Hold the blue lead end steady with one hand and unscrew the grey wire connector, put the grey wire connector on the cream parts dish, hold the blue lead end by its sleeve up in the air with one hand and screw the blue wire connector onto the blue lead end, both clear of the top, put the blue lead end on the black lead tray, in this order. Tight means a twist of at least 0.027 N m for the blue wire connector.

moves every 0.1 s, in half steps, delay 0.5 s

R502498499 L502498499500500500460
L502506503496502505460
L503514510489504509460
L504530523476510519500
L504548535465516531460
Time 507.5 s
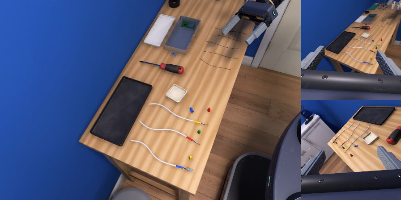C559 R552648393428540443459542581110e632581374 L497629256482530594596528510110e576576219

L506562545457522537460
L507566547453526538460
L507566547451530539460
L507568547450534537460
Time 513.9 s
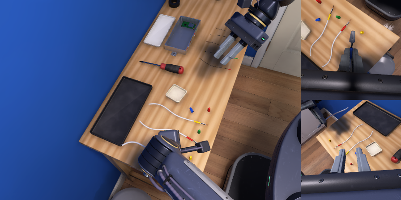C559 R534640363435565461455509589023e641576360 L500671306519592534507534406005e535589229

R451484422529488487500 L494458525528478446500
R454500435524490490500 L497466518521484457500
R457516449518492491500 L499478510514492473500
R461528458513494495500 L501488506508496486500
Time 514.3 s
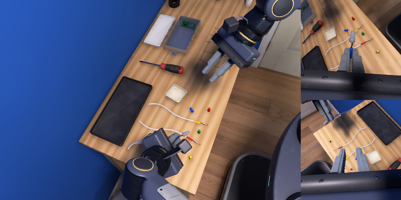C559 R522633343444579475448489585022e632577365 L499660313536566566548547426005e531594223

R463532466511496496500
R473526474508496498500 L505498501500500500500
R484516484
R494508494502498499500
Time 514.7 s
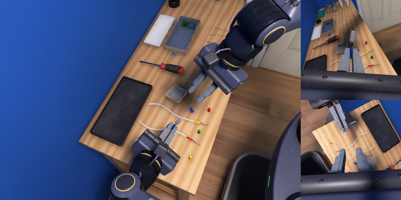C559 R512630329452587487440479577022e612578364 L497652318544539581573538443005e525601220

L503498501
hold
hold
hold
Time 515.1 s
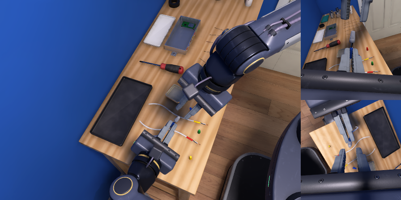C559 R504636320456590494436474573022e599580359 L497650319545531584577534446005e524603220

hold
R504498500
R505496501 L504500502
hold
hold
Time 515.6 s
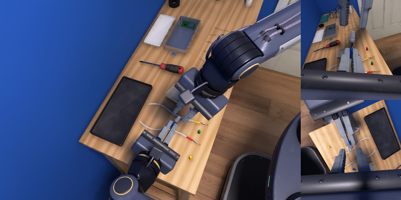C559 R502638319457590494435474571022e597581359 L497650319545531584577534446005e524602220

hold
R500506500
R497512499
R492522498
R489526497e481510504
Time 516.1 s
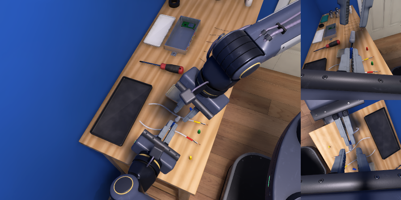C559 R503637319457590494435474571022e597581359 L497651319545531584577534446005e524603220

R492522498
R496514500500500500478
R498506501
hold
hold
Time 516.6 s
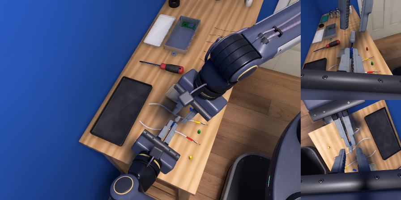C559 R502639319457590494435474571022e596581359 L497651319545531584577534446005e524603220

hold
hold
R503498501501496502500
R503498501511474503500
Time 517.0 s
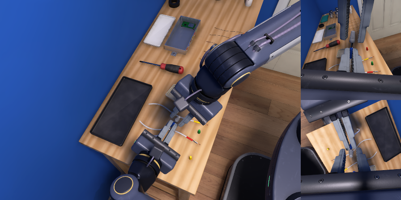C559 R500643318457590494435474571017e593582359 L497651319545531584577534446005e524603220

R503500501525448503500
R503500501541418506500
R503498501548400506500
R503498501552388506500e487516524
R503498501552390506500
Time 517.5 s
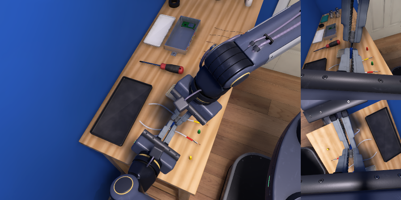C559 R500643318457590494435474571010e594582359 L497651319545531584577534446005e524603220

R503500501554388508500
R503498501554388508500e487516522 L503498501
R503498501552388506500
R503498501555386506500
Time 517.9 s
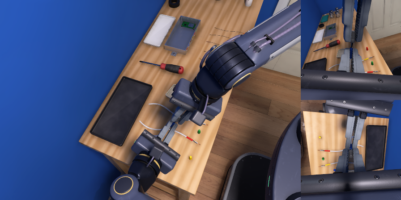C559 R500643318457590495411459521010e593583361 L497651319545531584577534446005e524603220

R503498501555386506500e484520519
R504498500555386506500
R502500499552388506500
R502498499552390506500
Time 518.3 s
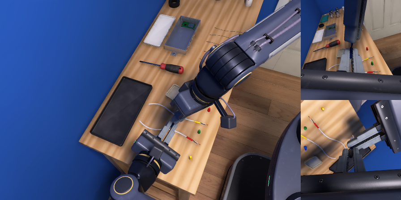C559 R500643318456590495430462439010e590586366 L497651319545531584577534446005e524603220

R503498501554390508500e483522518
R503498501554388508500
R503500501555386506500
R502498499555388506500
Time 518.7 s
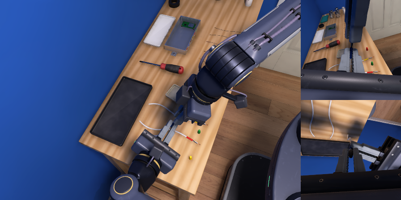C559 R500643318457590495501494400010e588590370 L497651319545531584577534446005e524603220

R503498498555386506500e480522514
R504498500555386506500
R503500501555386506500
R503500501554388508500e484522512
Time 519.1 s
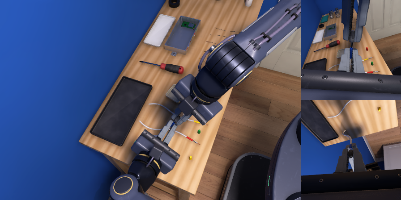C559 R500643318456590494563526427010e585594373 L497650319545531584577534446005e524603220

R503498498552388506500
R503498501554388508500
R503498501554388508500e485522509
R504500500554390508500
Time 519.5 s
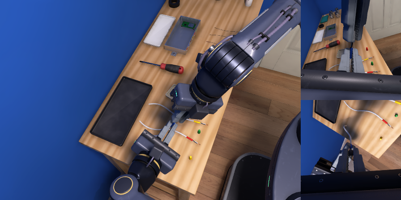C559 R500643318457590494588544517010e582598376 L497650319545531584577534446005e524603220

R503500501547404504500
R503498501535428504500
R503498501520456502500
Re493510504
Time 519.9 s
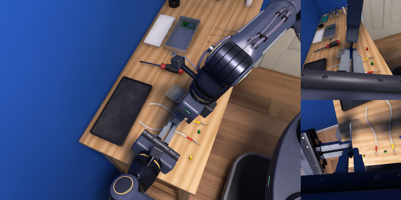C559 R500643318457590494544526586010e579601378 L497651319545531584577534446005e524603220

hold
hold
R503500498500500500510
hold
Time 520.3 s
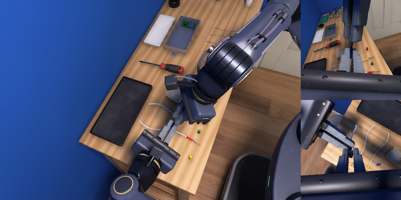C559 R500643318457590495479496598010e577604379 L497651319545531584577534446005e524603220

hold
R503498501
hold
hold
R503498501498504501500
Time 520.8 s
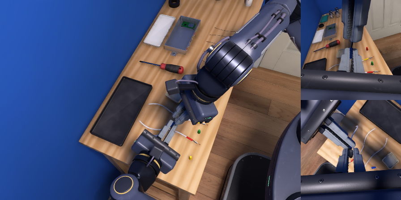C559 R500643318457590494472493596010e576606379 L497651319545532584577534446005e524603220

R503498501488526500500
R503498501476552498500
R503498501462580495500
R503500501452600494500e508488493
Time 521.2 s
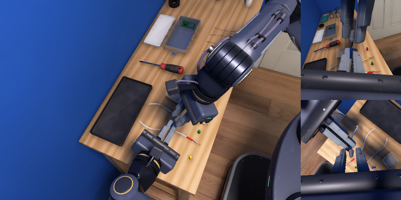C559 R500643318457590494471493596020e576606379 L497651319545531584577534446005e524603220

R503498501448610494500
R503498501446612492500
R502498499445612494500e511482491
R502498499448610494500
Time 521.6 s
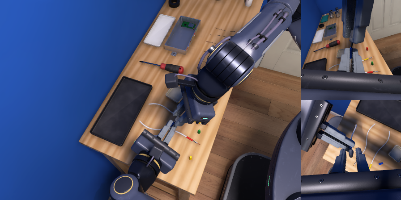C559 R500643318456590494496504600020e577604379 L497651319545531584577534446005e524603220

R503500501446612492500
R503498501446612492500e512484488
R503498501445614494500
R503498501446612495500
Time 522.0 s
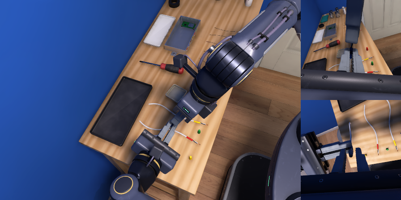C559 R500643318457590495558532575020e580601377 L497651319545531584577534446005e524603220

R503498501448610494500e512484488
R504498500446610492500
R503498501446612492500
R503498501448612494500
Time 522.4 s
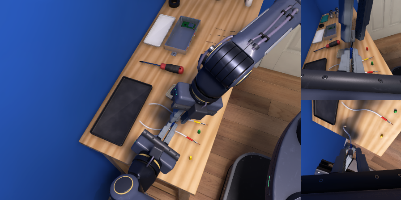C559 R500643318457590495590543497020e582597375 L497651319545531584577534446005e524603220

R503498501446612495500e511486487
R502498499446610495500
R503500501446610492500
R503498501446610492500
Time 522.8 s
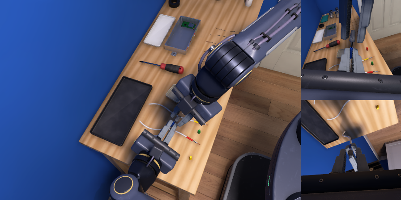C559 R500643318457590494558523422020e585593372 L497651319545531584577534446005e524603220

R503498501455594495500
R503498501466574497480e505492492
R503498501480542498500
R503500501
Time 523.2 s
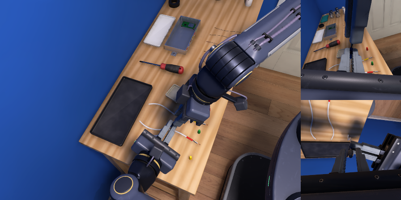C559 R500643318456590495474482405020e588589369 L497651319545531584577534446005e524603220

hold
hold
hold
R503498501501496502500
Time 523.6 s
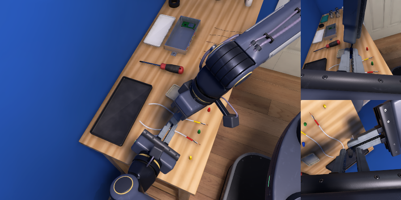C559 R500643318457590495428462441020e590586365 L497650319545531584577534446005e524603220

R503498501513474502500
R503498501525448503500
R503500501538420505500
R503500501548400506500
R503498501552390506500e484520519
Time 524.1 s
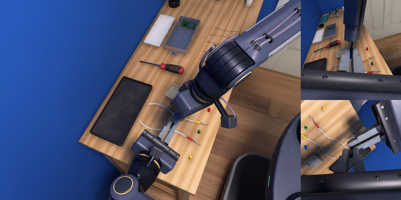C559 R500643318457590495424461448010e590586366 L497651319545531584577534446005e524603220

R502498499554388505500
R502498499552390506500
R502498499554388508500e484520519
R503500501554386508500
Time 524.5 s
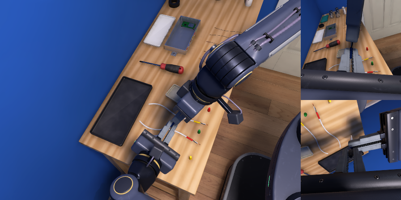C559 R500643318456590495447469421010e590587367 L497651319545531584577534446005e524603220

R503500501555386506500
R503500501555386506500e483522515
R503498498555386506500
R503498501552390506500
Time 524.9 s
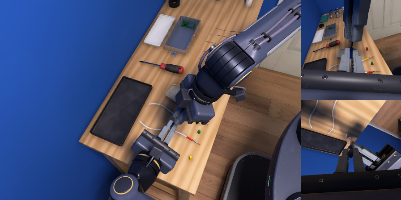C559 R500643318457590495520504402010e587591370 L497651319545531584577534446005e524603220

R502498499552390506500e482524513
R503500501554388508500
R503500501554388508500
R504498500555388506500e483522510
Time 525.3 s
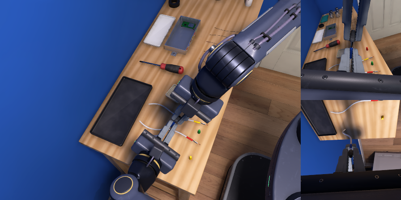C559 R500643318457590495581536454010e584595374 L497651319545531584577534446005e524603220

R503498498554390505500
R502500499552390506500
R503500501551392507500
R503500501545406505500e488520507
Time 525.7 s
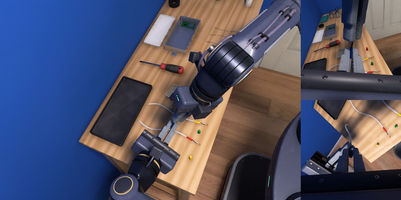C559 R500643318457590494582542538010e581599377 L497651319545531584577534446005e524603220

R503498501535428504500
R503500501520458502500
R503498501507484500500
hold
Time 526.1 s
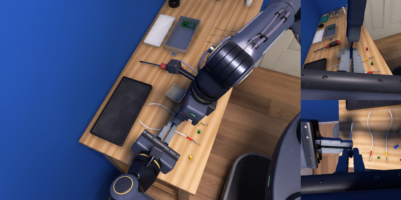C559 R500643318457590495525517595010e578603378 L497651319545531584577534446005e524603220

hold
R503500501500502500510
hold
hold
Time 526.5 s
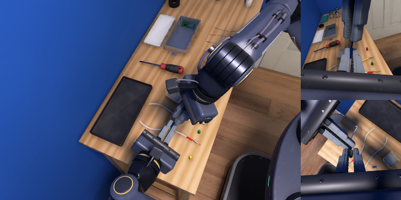C559 R500643318456590494473493596010e577605379 L497651319545531584577534446005e524603220

hold
hold
hold
R502498499498504501500
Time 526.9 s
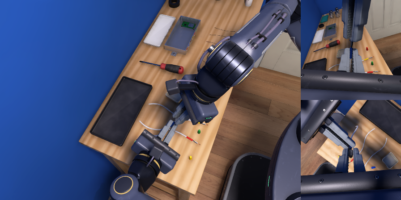C559 R500643318457590494472492596010e576605379 L497651319545531584577534446005e524603220

R502498499487524498500
R503498501475552497500
R503498501460580496500e505490497
R504498500453600496500
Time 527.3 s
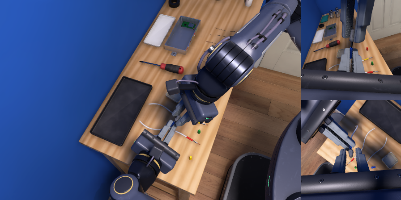C559 R500643319457590495472492596020e576605379 L497651319545531584577534446005e524603220

R503498501448608494500
R503498501446612492500e511484491
R503498501446610492500
R502498499448610494500
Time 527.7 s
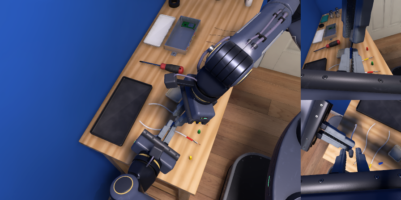C559 R500643318457590494489501599020e577604379 L497651319545531584577534446005e524603220

R503498501448614494500e513482490
R503498501446612492500
R503500501445612494500
R503498501448610494500e512482488
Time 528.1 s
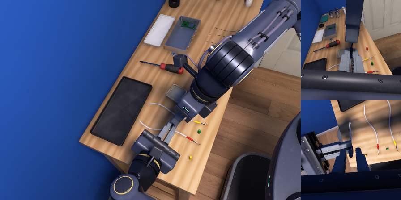C559 R500643318457590494565535567020e580601377 L497651319545531584577534446005e524603220

R504498500448612494500
R502498499445612494500
R503498501445612494500e512484486
R503498501445612494500
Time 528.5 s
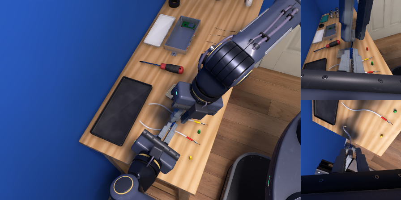C559 R500643319457590494590542487020e582597375 L497651319545531584577534446005e524603220

R503498501448612494500
R503498501446614492500e510484482
R503498501446610492500
R503498501448608494500
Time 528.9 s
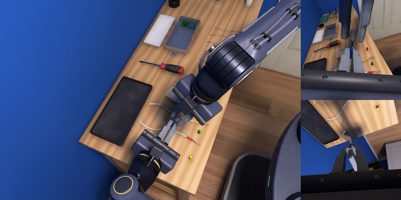C559 R500643318457590494550519415020e585593372 L497651319545531584577534446005e524602220

R502498499455594495500
R503498501466572497481e505494492
R503500501480542498500
hold
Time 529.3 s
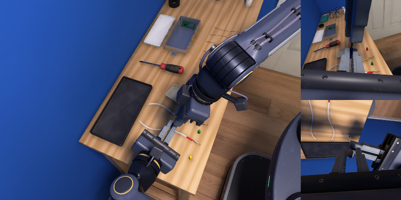C559 R500643318457590495483486402020e588589369 L497651319545531584577534446005e524603220

hold
R503498501
hold
R503498501501496502500
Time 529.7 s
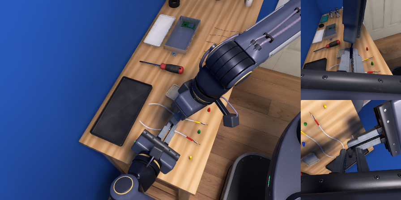C559 R500643318457590495426461445020e590586366 L497651319545531584577534446005e524603220

R503498501511474503500
R503498501525448503500
R503498501538420505500
R502498499548400506500
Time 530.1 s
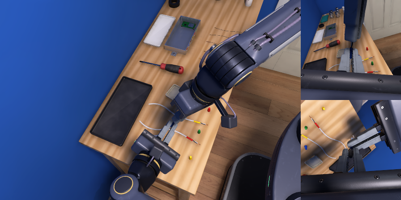C559 R500643318457590495424461448010e590586366 L497651319545532584577534446005e524603220

R503498501554388508500e485520521
R503498501554388508500
R503498501552388506500
R502498499552390506500
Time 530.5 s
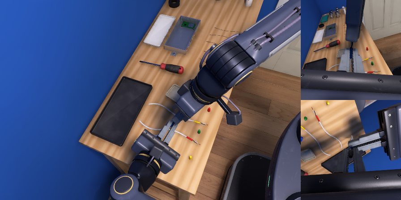C559 R500643318457590495440467427010e590587366 L497651319545532584577534446005e524602220

R502498499552390506500e483522518
R502498499554390508500
R503498501554386508500
R503498498552388506500e483522515
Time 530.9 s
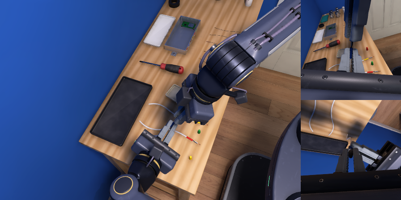C559 R500643319456590494513500401010e588590370 L497651319545531584577534446005e524603220

R503498498552390506500
R503500498555388506500
R504500500555386506500e482524513
R504500500552388506500
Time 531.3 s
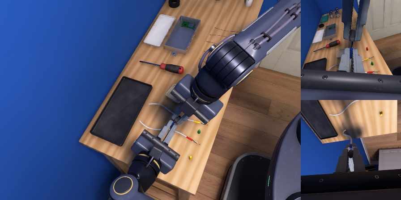C559 R500643319456590495576534445010e585594373 L497651319545531584577534446005e524603220

R503500501554386505500
R503498498555386506500e482522509
R503498498552390506500
R504500500552390506500
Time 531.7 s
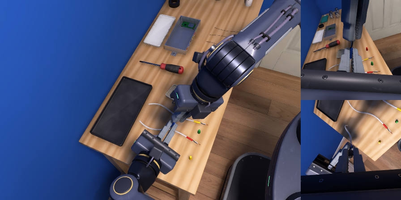C559 R500643319456590495586543528010e582597376 L497651319545531584577534446005e524603220

R503500501545406505500
R504500500535426504500e489516504
R503500501520458502500
R503500501
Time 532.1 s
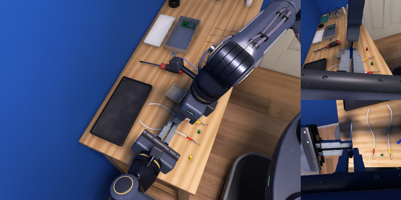C559 R500643319456590495543526587010e579602378 L497651319545531584577534446005e524603220

hold
hold
R504498500502500499510
hold
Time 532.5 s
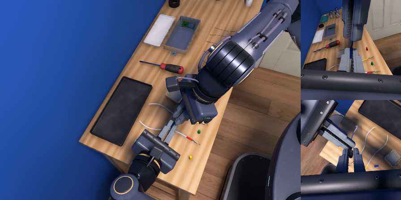C559 R500643318456590494474494596010e577605379 L497651319545531584577534446005e524603220

hold
R503500501
hold
hold
R503498501493514500500
